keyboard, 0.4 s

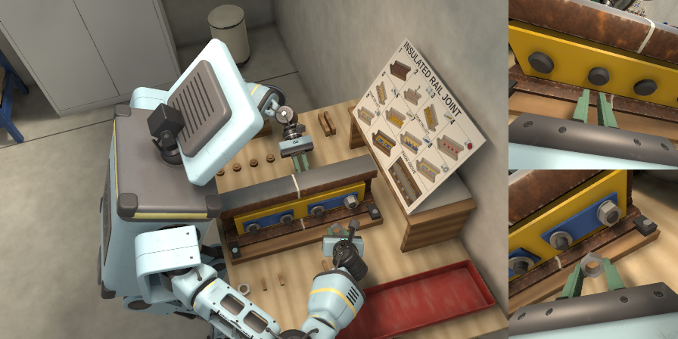R 109 1229 668, -6 60 80, 99 13 -2, 35. L 24 1222 894, 21 42 -88, -97 -1 -24, 16. Base. Camera 1316, -9 79 60, 99 12 0

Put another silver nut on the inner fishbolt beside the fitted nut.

R> a24 r19 w6 i23 q7 l2 x14
